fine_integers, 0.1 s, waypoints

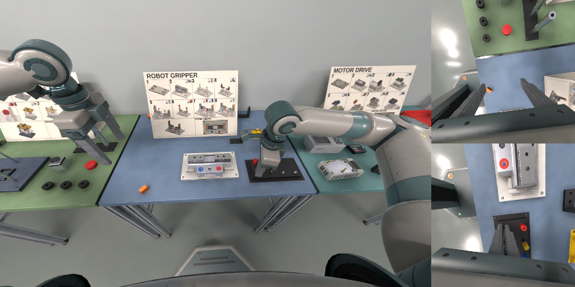R 417 -188 35, 0 0 -100, 96 -26 0, 7. L 463 316 158, 0 0 -100, 100 0 0, 99. Base. Camera 134 -4 520, 67 -4 -74, -6 -100 0
41673,-18849,3483,24961,19068,-24,656,46341,31579,15770,-22247,-22147,-2,9889,0,0,0

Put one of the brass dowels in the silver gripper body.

41678,-18687,5215,24984,19086,89,0,46346,31572,15766,-22192,-22245,-45,9889,-8,22,-2
